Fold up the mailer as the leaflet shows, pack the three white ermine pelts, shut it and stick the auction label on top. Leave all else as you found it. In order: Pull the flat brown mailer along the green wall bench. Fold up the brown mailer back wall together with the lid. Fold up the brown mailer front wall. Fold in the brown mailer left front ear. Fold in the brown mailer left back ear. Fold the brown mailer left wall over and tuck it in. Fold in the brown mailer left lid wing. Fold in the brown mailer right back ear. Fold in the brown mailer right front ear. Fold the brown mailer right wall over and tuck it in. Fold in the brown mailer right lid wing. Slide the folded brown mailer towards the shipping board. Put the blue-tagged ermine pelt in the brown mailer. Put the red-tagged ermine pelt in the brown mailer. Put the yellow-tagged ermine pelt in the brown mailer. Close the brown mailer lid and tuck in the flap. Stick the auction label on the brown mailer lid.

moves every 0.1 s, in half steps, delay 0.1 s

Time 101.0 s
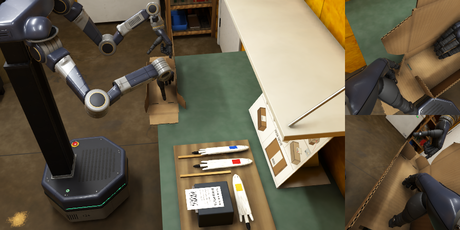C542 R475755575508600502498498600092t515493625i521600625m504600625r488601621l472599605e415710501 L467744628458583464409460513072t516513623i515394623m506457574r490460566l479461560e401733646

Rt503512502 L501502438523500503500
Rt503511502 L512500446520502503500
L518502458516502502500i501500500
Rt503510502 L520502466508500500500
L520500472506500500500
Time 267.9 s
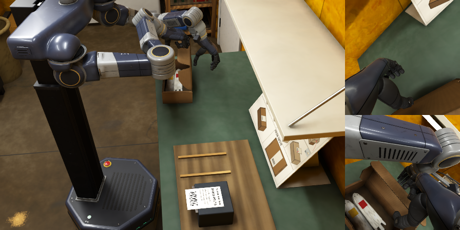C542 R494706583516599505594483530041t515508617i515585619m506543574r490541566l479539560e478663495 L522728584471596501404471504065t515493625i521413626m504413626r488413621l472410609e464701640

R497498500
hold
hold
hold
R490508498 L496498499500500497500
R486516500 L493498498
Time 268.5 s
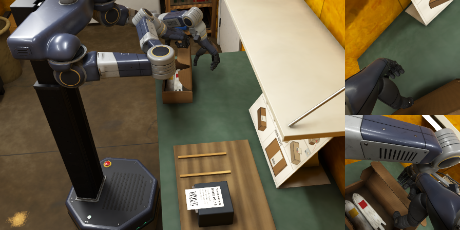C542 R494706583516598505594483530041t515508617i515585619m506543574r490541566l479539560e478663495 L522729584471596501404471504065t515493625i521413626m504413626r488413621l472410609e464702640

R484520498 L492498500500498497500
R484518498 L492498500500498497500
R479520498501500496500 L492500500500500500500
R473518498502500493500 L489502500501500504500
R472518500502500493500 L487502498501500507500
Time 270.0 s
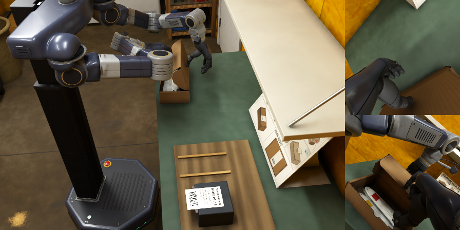C542 R475722584537592512587461529040t515508617i515584618m506543574r490541566l479539560e476674507 L511732584449586501414449503064t515492625i521413626m504413626r488413621l472410609e466700639

R494506500i500500501
Ri500501500 Lt500501500
hold
Ri500501500
Ri500501500
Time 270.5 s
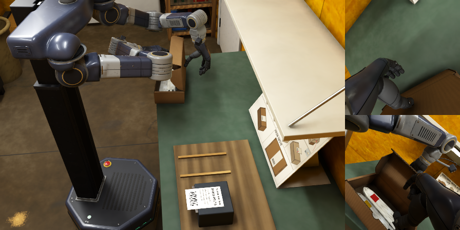C542 R474724584538591513587459529041t515508617i515585618m506543574r490541566l479539560e476675507 L511733585447585501416447503066t515494625i521413626m504413626r488413621l472410609e465700640

hold
R475506500497502506500 L504494496502502493500t500500499
R435516502493502521500e488518531 L517488495500502480500t500499500
R411528503491502528500e484524541 L523482495499502470500
R412542501491504528500e480534539 L524480496498504466500
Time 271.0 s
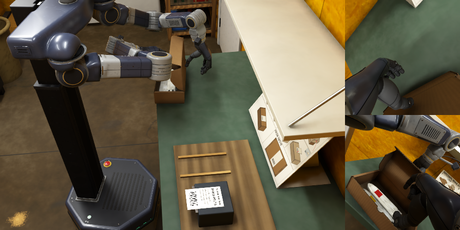C542 R462728584527596509592472529041t515508617i515585618m506543574r490541566l479539560e473678513 L515731584458591502409458504066t515494624i521413626m504413626r488413621l472410609e464700641

R434558500493504521500 L538484494499504473500
R466574499497502511500 L560490492499500484500
R490580498500500503500 L578496491500500492500
R503576497e490528496 L586498492e541470474
R510556496501498496500 L567498494
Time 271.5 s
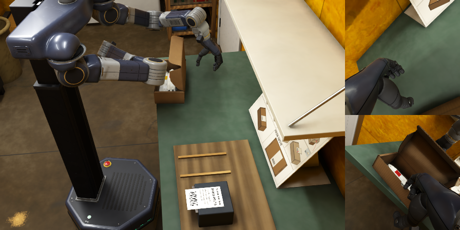C542 R453745584517598505594482528041t515508617i515585618m506543574r490541566l479539560e469689516 L530729583471596502404471506065t515493625i521413626m504413626r488413621l472410609e470696637

R520526497503500494500 L530496496
R528506498503500494500
R533500496501500496500
R534498495501500496500e512488483
R534498495501500496500e512486483 L499500499
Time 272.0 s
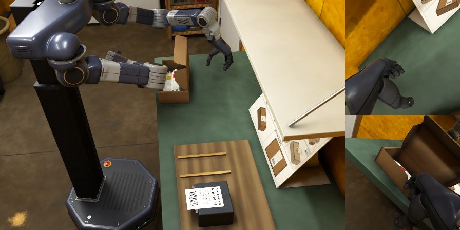C542 R460751584521598507593478528041t515508617i515585618m506543574r490541566l479539560e470689512 L537728582472596502404471506065t515493625i521413626m504413626r488413621l472410609e472694636

R534500498501500496500e509490483
R533500496e507490485
R533500496500500497500
R533498496501500496500
R533498496501500496500
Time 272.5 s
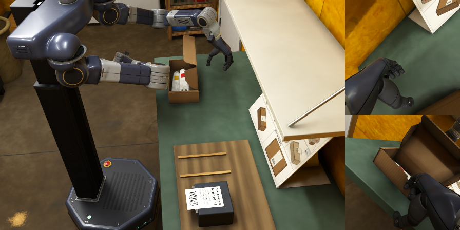C542 R470751584524597507593475528041t515508617i515585618m506543574r490541566l479539560e472687508 L537729582472596502404472506065t515493625i521413626m504413626r488413621l472410609e472694636

R533500496501500496500
R524500496
R511498497
R501498499
hold
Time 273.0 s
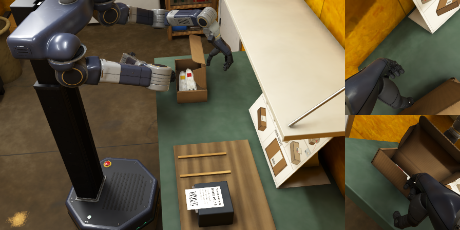C542 R477751583526596508592473528041t515508617i515585618m506543574r490541566l479539560e473686505 L537729582472596502404472506065t515493625i521413626m504413626r487413621l472410609e472694636

hold
hold
L493496507500494500500
L487492515500488500500
L483492517500488500500
L481494515500490503500
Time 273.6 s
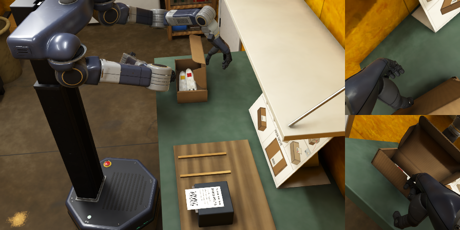C542 R477751583526596508592473528041t515508617i515585618m506543574r490541566l479539560e473686505 L534728585471596500404471499065t515493625i521413626m504413626r488413621l472410609e471695637

L483500508500494508500
L484504501500498511500
L486506497500500511500
L486508497501500513500t500502500
L483510497500500514500
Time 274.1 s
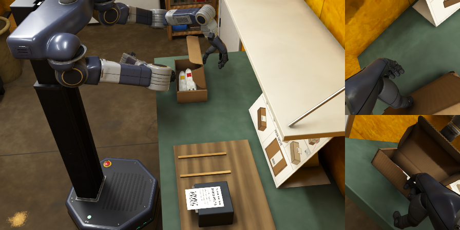C542 R477751583526596508592472528041t515508617i515585618m506543574r490541566l479539560e473686505 L531729586462593499407462497063t515491625i521413626m504413626r488413621l472410609e471695637

L484510498500500511500t500504500
L484510498500502511500t500505500
Ri500502500 L483510497500502511500t499506499
hold
L492504497500500503500t499507499
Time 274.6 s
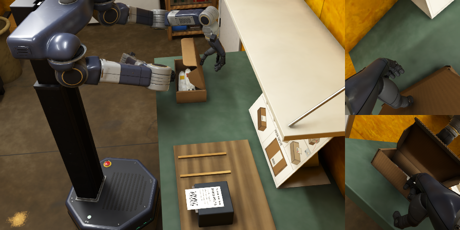C542 R476751583527596508592472528040t515508617i515584618m506543574r490541566l479539560e473686506 L528731586453588498412453497063t515491624i521413626m504413626r488413621l472410609e472695636

Ri499503500
Lt499507500
Lt499507500
Ri499504500 L490506498501500504500t499507500
L484510498501500510500t499507500
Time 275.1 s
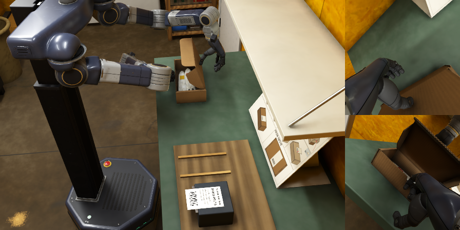C542 R476751583527596508592472528040t515508617i515584618m506543574r490541566l479539560e473686506 L528731586451587498413451497065t515493624i521413626m504413626r488413621l472410609e472695635

L482512498500500511500
L482512498500502511500e501498499
Ri500505500 L482512498498502513500
L482512498500500511500
L482514498500500511500t499504500
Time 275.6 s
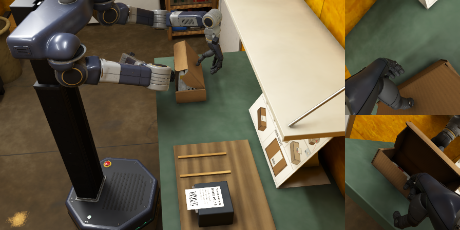C542 R476751583527596508592472528040t515508617i515584619m506543574r490541566l479539560e473686506 L524734586441581498419441497067t515495624i521413626m504413626r488413621l472410609e473695634

L483516497500500511500
Ri499506499 L483516497501500513500
L483514497500502511500t500503500
L487510498500502506500
Ri499506500
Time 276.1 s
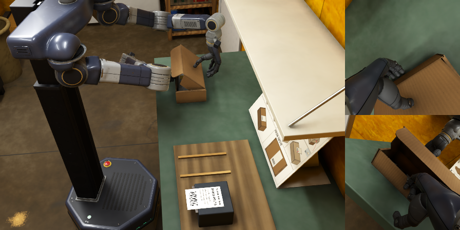C542 R476751583527596508592472528041t515508617i515585618m506543574r490541566l479539560e473686506 L521737586433574498426433498068t515495625i521413626m504413626r487413621l472410609e474696632

Lt500502500
Lt500501500
R497494497500500500500 L496500499500500500500
R470474492501492496500e504486501
R445452489504486490500e506478506 Lt500500499
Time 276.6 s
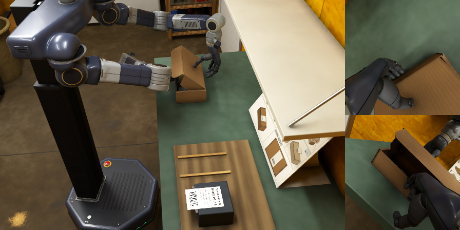C542 R474749583528596509591471530043t515508617i514590618m506543574r490541566l479539560e474685506 L521737586432573498427432498069t515497624i521413626m504413626r488413621l472410609e474696632

R452430494504490487500i500498500e507474507
R477416497504496487500i501496500e506468509 Lt500497500
R507416499504498487500i501496500e510460496 L497500500t500498500
R532428502504500487500e513456485
R559450504506500489500i500499500e510464473 Lt500499500
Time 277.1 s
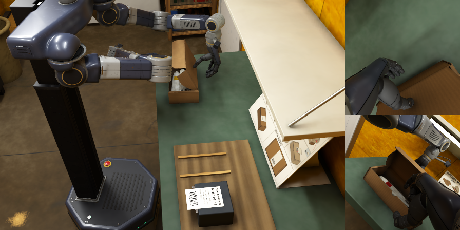C542 R472728582538591515585459533042t515508617i515586618m506543574r490541566l479539560e476675506 L520737586432574498426432498066t515494624i521413626m504413626r488413621l472410609e474696632

R572472503504500490500i500499500e509476463
R551498501502500493500e505492476
R520518500503500494500e499508496
R499526499503500494500e497516503 L493502498
R492524497503500494500e496516507 L492502497500502500500
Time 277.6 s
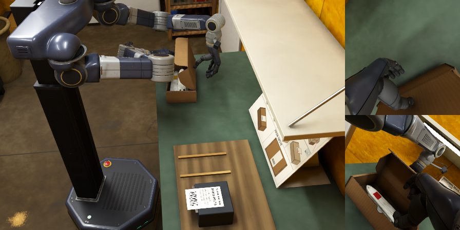C542 R483729583544588517582452532041t515508617i515585618m506543574r490541566l479539560e477674502 L520737586432574498426432498065t515493624i521413626m504413626r487413621l472410609e473696632

R490524498502500493500 L492500497501502501500
R490524498502500493500 L492502497500502503500
R493522498504500493500 L492502497500500503500
R493520498504500493500 L493504498500500503500
R493520498503500492500 L493504498
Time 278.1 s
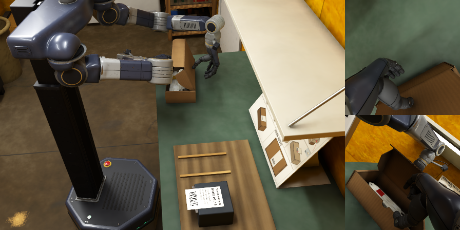C542 R481735583550584520579446530041t515508617i515585618m506543574r490541566l479539560e475679504 L518738586431572499428431499065t515493624i521413626m504413626r488413621l472410609e473697632

R494520500503500492500 L493504498500500503500t500500501
R496510499503500494500 L494502497
R497502497
hold
hold
hold
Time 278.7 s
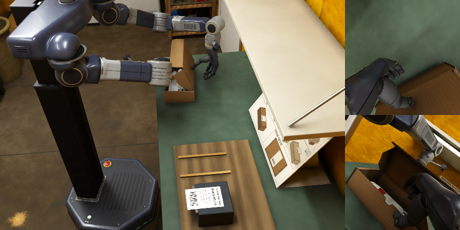C542 R481737583553582521577443530041t515508617i515585618m506543574r490541566l479539560e475681506 L518739585430571499429430499066t515493625i521413626m504413626r488413621l472410609e473697632

Lt500501500
L497498500t500501499
hold
L496498499
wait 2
R462484498497502508500e498494516 L497494497500504500500t500500501
R428466497493504518500e497492525 L497490494500506500500
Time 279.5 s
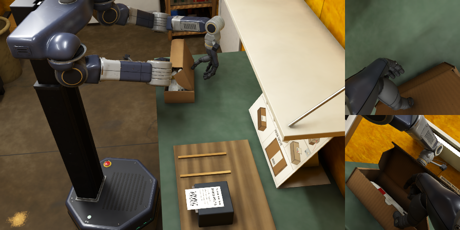C542 R478736583551584520578445529041t515508617i515585618m506543574r490541566l479539560e474681507 L518739585429571499429429500066t515494624i521413626m504413626r487413621l472410609e473697632

R431442500491506522500e498488521 L496488493501506499500
R455424502491506525500e503478509 L496488493501506499500t500499500
R479412501493506524500e507466499 L497488494500506500500e507486502
R500408500493504521500e509462492 L497488494500506500500e507480507
R528422503493504518500e512464478 L494490497e506482509
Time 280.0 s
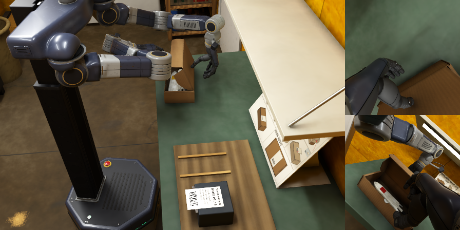C542 R468716583532594511589466529041t515508617i515585618m506543574r490541566l479539560e475674509 L517736584430571504429430503065t515493625i521413626m504413626r488413621l472410609e475694632

R554444504496504513500e512470466 L494488497e504484507
R574476501498502507500e511484456 L496488499e504482507
R579502498e508496453 L496490499e503486506
R552508497 L496492499e501492504
R517504497 L496496499
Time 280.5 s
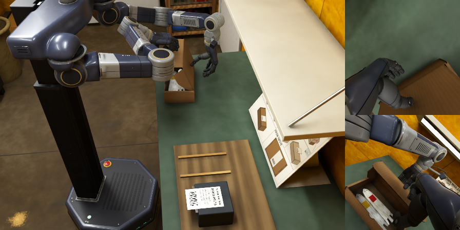C542 R485711584526596508592473528041t515508617i515585618m506543574r490541566l479539560e478670500 L517733584430571504429430503065t515493625i521413626m504413626r488413621l472410609e475690634

hold
hold
hold
hold
R497506497
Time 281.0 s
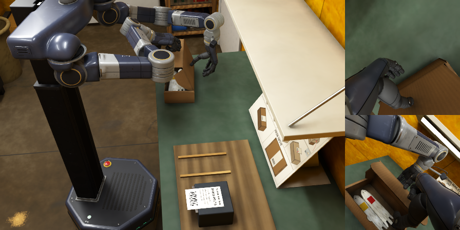C542 R485711584526596508592472528041t515508617i515585618m506543574r490541566l479539560e478670500 L516733584430571504429430503065t515493625i521413626m504413626r488413621l472410609e475690634

R494514497 L499498499
R493516498
R492516500 L497496500e501488504
R483520500501498496500 L492498500e498486510
R476526501503498492500 L486502500e497490511
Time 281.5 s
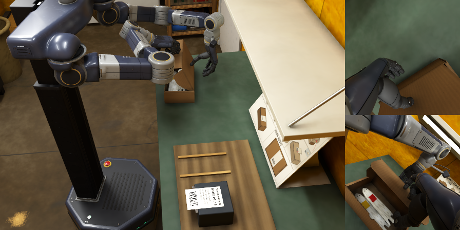C542 R483715584528596509591471528041t515508617i515585618m506543574r490541566l479539560e477672500 L516733584430571504429430503065t515493625i521413626m504413626r488413621l472410609e475689636

R473528501503500489500 L483504500
R472528500503500489500i500501501 L484502501
R472532500503500489500 L483504500
R472536500504500487500i500501501 L482506498
R472540500503500486500e491520525 L482508498
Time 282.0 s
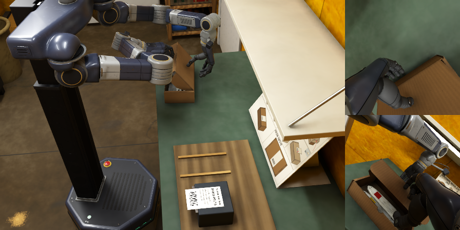C542 R476722584539591513587459527041t515508617i515585618m506543574r490541566l479539560e475678506 L511735584430571504429430504065t515493625i521413626m504413626r488413621l472410609e473690638

R475538500503502486500e490520527 L483508500
R486524500e493514515
R496510499501500499500
R500504497
hold
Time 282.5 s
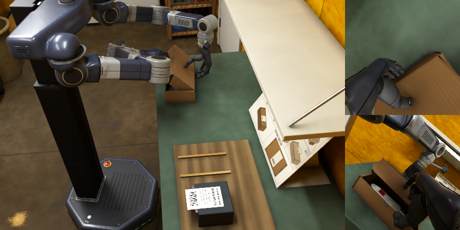C542 R473727585545588515584452526041t515508617i515586619m506543574r490541566l479539560e474681509 L510736585430571504429430503065t515493625i521413626m504413626r488413621l472410609e472691639

hold
R493520498500500494500 L492504500
R489538500503500486500 L487510501500498500500
R487538498504500487500 L487510501
R490528498503500492500i501499500e493512513 L492508500
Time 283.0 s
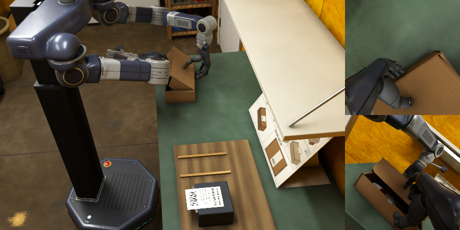C542 R471733585551584517580446525041t515508617i515586619m506543574r490541566l479539560e472685512 L508737585430571503429430503065t515493625i521413626m504413626r488413621l472410609e470692640

R493526498502500493500 L493506498
R496524499 L493506498
R500518497500500497500
R506512497i499500500
R509508497 Lt500498500i500501500m500501500r500505500l500506500
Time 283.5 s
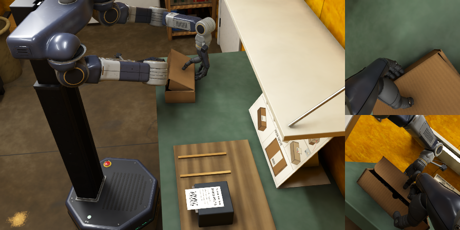C542 R471738585555582517578442525041t515508617i516584618m506543574r490541566l479539560e471687514 L507739585430571503429430503066t515494625i521413626m504412626r488413621l472410609e470693640

R510508496i499501500 Lt500493500i500504500m500502499
R510508496
R510508496 Lm500503500r500502500l500501500
R507506496501502501500i499502500 Lt500495500i500504500m500503500r500503500l500502500
Ri499503500 Lt500497500
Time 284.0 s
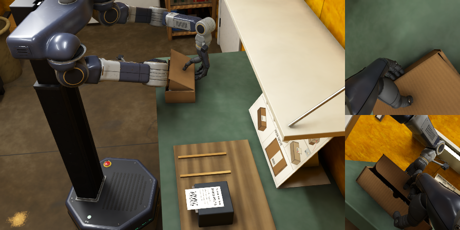C542 R473740585555582518578442525040t515508617i515584618m506543574r490541566l479539560e471688513 L507739585430571503429430503060t515489625i521414625m504414625r488418621l473417609e470693640

Lt500499500i500503500r500503500
Ri499504501 Li500502500r500501500
Lt500501500i500501500
R500504497i499504501 L493502498499500493500
R496508499 L490504498500500486500m500501500
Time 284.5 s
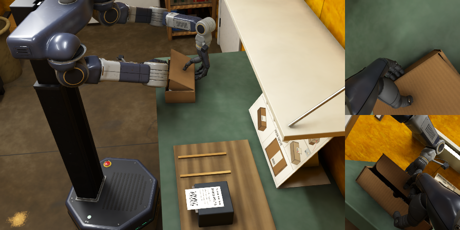C542 R473740585555582518578442525041t515508617i515584618m506543574r490541566l479539560e471688513 L507739585431573503427431503060t515490625i521415625m504415625r487418621l473418609e469694640

R494510500i499504500 L489506500500502483500t500501500
R496508499500502500500 L489508500499502484500t500502500i500498500m500498500r500494500l500492500
R496508499 L489510500499500484500t500503500
R496506499i499506499 L487512498499500484500t499503500m500498500e479508515
R499502499 L487510498500502489500t500503500
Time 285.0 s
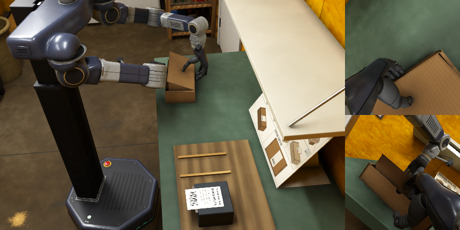C542 R471744585555582517578443525040t515508617i515582618m506543574r490541566l479539560e469690514 L507740585443582503418443504063t515492624i521413625m504413625r487413621l473410609e464695644

Lt500503500
Ri499508500 L493506498500500497500t500504500
Ri499509500 L493506498
R501494499t500499502i499511502
R485488496e498496507
R470484490t500498503i499514504e497498511 L490506498t500502500
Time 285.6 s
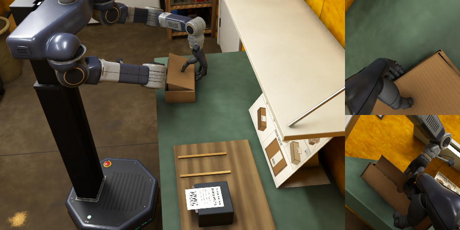C542 R469743584555582517578442525043t515507618i515588620m506543574r490541566l479539560e469690515 L507741585443582503418443504066t515494624i521413625m504413625r487413621l473410609e464695644

R473482481t502498505i499511504e503496500
R485480473t500497504i500507504 L494502497500500494500
R495480469t499497504 L494502497500502486500t500499500
R496482467t501497502i500502501 L492504500499502479500t500498500
R496482467t502494501i500504500 L490504501499500476500t500497500
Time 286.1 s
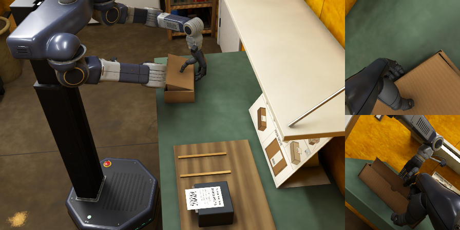C542 R466739579555582517578443524052t515504624i515597625m506543574r490541566l479539560e470689512 L506741585449586503414448505068t515497624i521413625m504413625r487413621l473410609e460697646

R495482469t500493500i500501500 L492504500499500476500t500497500
R495482469i501499500e510486482 L490504498499500476500t500496501
R495482469t498494500i500501500 L490506498499500476500
R495482469i500501500 L492508500499500476500
R495482469t500496500i500502500 L493508498499500479500
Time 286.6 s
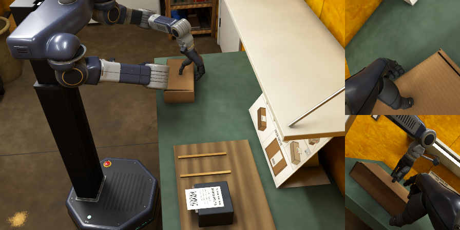C542 R465734570555582517578443524063t515494624i515601625m506543574r490541566l479539560e473686507 L505743585468595502405468505065t515494625i521413625m504413625r487413621l473410609e452701650

R495482469t500497499i500502499 L496504499499500487500t500498500
R495484469t500496499i500504499e505502470
R495484469t500496499i500504499e491544439
R496484470e487552435 L496508499
R497488480e492526463
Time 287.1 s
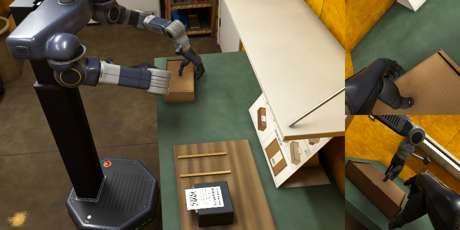C542 R464729562555582517578443524070t515489623i515604624m506543574r490541566l479539560e472692495 L505742585474597501403474505066t515494624i521413625m504413625r487413621l473410609e450702650

hold
Lt501497500
hold
hold
hold
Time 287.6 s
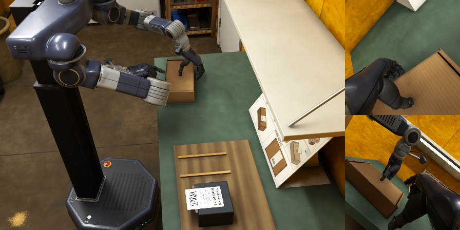C542 R464728560555582517578443524072t515488623i515606624m506543574r490541566l479539560e472693494 L505742585474597501404474505066t515494624i521413625m504413625r487413621l473410609e450702650

Lt501496500
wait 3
Lt501496501
hold
hold
R520492458501490504500t500502501i500497501
R542486417501480510500t500503501i500495502e517404353 Lt502496500
R550486399500476511500i500492502r500500499e499362323
R547486399500476511500t500507502i500488503m500500497r500500497l500500498e465340325
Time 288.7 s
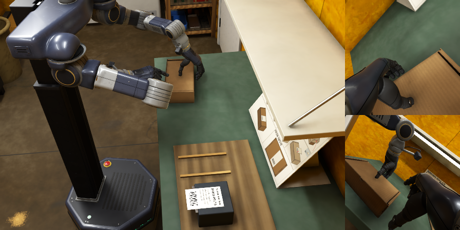C542 R473726544547585525577447535065t515491624i515598626m506543574r490541566l479539560e474675468 L505743585474597501404474505066t514494624i521413625m504413625r487413621l473410609e450702650

R545484403501476513500t500503501i500499500m499500500r500499500l500499500e423330340
R540486412501478513500t500505501i500502499m500500499r500499500l500500499 Lt502495501
R522494442500486508500t500507502i500499500m500500498r500500498l500500498e408436405 Lt502495501
R505500479499496504500t500508502r500500497l501500497e435526427
Ri500498500m500500497r500500497l501500497e447570440
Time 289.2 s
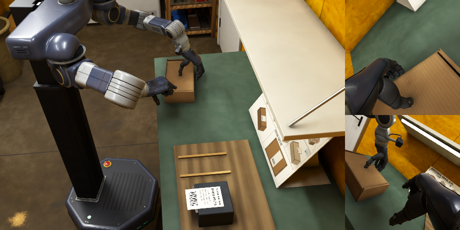C542 R479724528537588530576453545052t515499626i515589628m506543571r490540563l479539557e453651436 L505742585474597501404474505065t514493625i521413625m504413625r487413621l473410609e450702650

Rm500500497r500500497l501501498e447580451
Rm500500497r500500497l500500498e446578458 Lt503496500
Rt500501500m500500497r500500497l500500498e441578465 Le497500503
Rm500500497r500500497l500500498e440578472
Rm500500497l500501498e438580482
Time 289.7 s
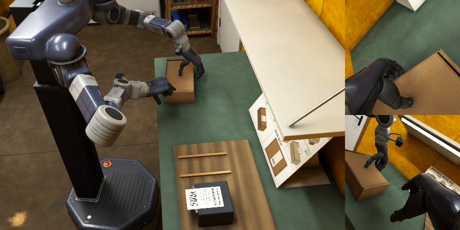C542 R479724529537588530576453545046t515503627i515585628m506544566r491540559l479540553e437672425 L505742585474597501404474505065t514494624i521413625m504413625r487413621l473410609e450701651

Rm500500497r499501498l500501498e438580490
R504498490500498500500t500494498i500512497m500500509r499500508l500499507e439550489
R523494455501488504500l500499507e443450469
R541490421500480508500r500500507e448366458
R547484405500476511500t500500499
